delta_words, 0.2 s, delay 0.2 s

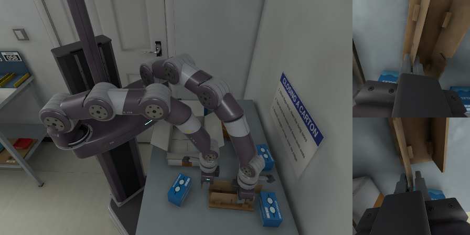R 98 812 491, -1 100 0, -12 0 -99, 20. L 230 814 420, -1 100 0, 11 0 99, 8. Base. Camera 868, -2 66 75, 100 4 0

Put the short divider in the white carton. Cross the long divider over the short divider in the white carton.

R up 2 close 20 L up 2 close 8 B500500500
